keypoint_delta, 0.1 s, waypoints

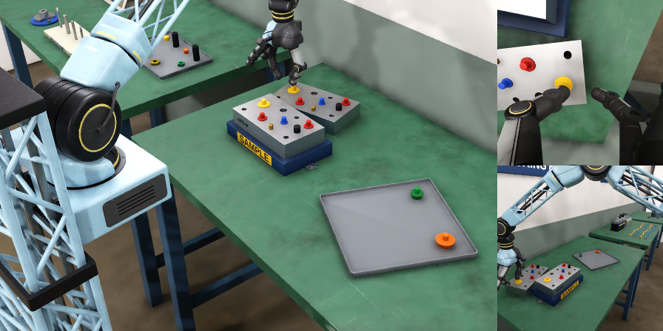R 48 956 1820, 1 100 -1, -66 1 75, 34, tips 0 -29 175, 30 124 157, 0 29 178, -30 125 156. Camera 1040, -4 57 82, 100 6 0

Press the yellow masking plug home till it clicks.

R501519500500501497494500504t500499501i500500501m500501500r500499500
